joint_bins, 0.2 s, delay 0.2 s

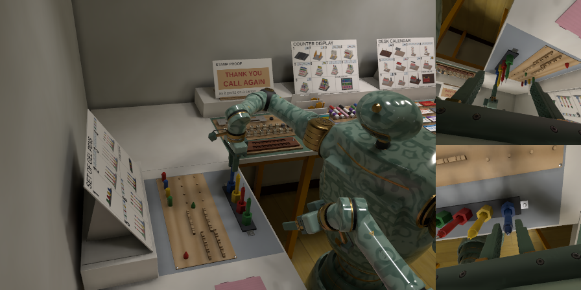R joints 110 95 -86 132 -125 122 5, 350 -404 122, 0 0 -100, -16 -99 0, 24. L joints 93 38 -65 131 116 -76 22, 385 -7 197, -2 -71 -71, 100 -2 0, 80. Torso joints 211. Base. Camera 990 510 901, -45 -72 -53, -87 50 5

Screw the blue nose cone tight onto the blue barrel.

153 128 102 129 125 130 37 56 127 128 128 128 127 128 127 185 129 128 128 128
